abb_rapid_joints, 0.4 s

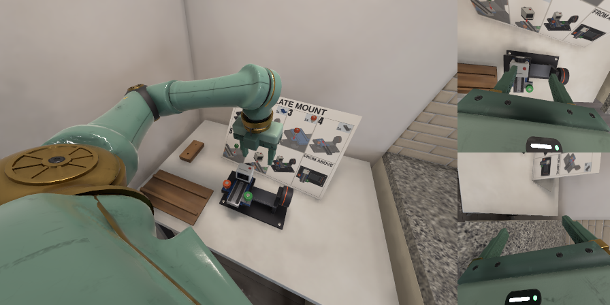R joints 49 71 -38 122 -106 65 -111, 470 -230 228, 42 61 -67, 53 43 73, 110. L joints 76 59 -61 128 123 -124 -55, 412 247 198, 18 -2 -98, 29 -95 7, 65. Torso joints 350. Base. Head 46 44. Camera 118 60 540, 50 52 -70, 72 -69 0
T_ROB_R: MoveAbsJ [49.2,71.0,-38.0,122.1,-105.6,65.1,-110.6], vmax, fine, tool0;
T_ROB_R: g_MoveTo 110.0;
T_ROB_L: MoveAbsJ [75.9,58.7,-61.2,128.1,122.6,-124.0,-55.0], vmax, fine, tool0;
T_ROB_L: g_MoveTo 65.4;
Set_torso [349.8];
Set_base [0.0,0.0,0.0];
Set_head [46.3,44.1];

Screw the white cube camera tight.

T_ROB_R: MoveAbsJ [49.0,71.0,-38.1,122.0,-105.6,64.8,-110.7], vmax, fine, tool0;
T_ROB_L: MoveAbsJ [75.9,48.3,-57.0,130.7,106.8,-125.1,-56.5], vmax, fine, tool0;
Set_torso [351.5];
Set_base [0.0,0.1,0.0];
